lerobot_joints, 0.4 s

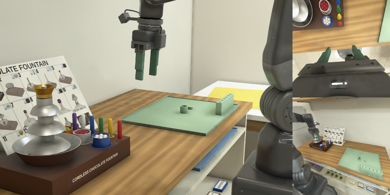R joints -33 10 93 -3 74 34, 420 147 1107, 8 0 -100, 0 -100 0, 70. Torso joints 441. Base. Camera -85 1093 1296, 46 -86 -23, -88 -47 0
{"j1.pos": -33.3, "j2.pos": 10.0, "j3.pos": 92.5, "j4.pos": -2.7, "j5.pos": 73.8, "j6.pos": 33.9, "grip.pos": 63, "t1.pos": 440.8, "forward.pos": 0.0, "left.pos": 0.0, "turn_left.pos": 0.0}

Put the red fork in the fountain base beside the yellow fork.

{"j1.pos": -35.1, "j2.pos": 5.9, "j3.pos": 90.5, "j4.pos": -0.2, "j5.pos": 83.5, "j6.pos": 34.9, "grip.pos": 63, "t1.pos": 440.7, "forward.pos": 0.0, "left.pos": 0.1, "turn_left.pos": 0.0}
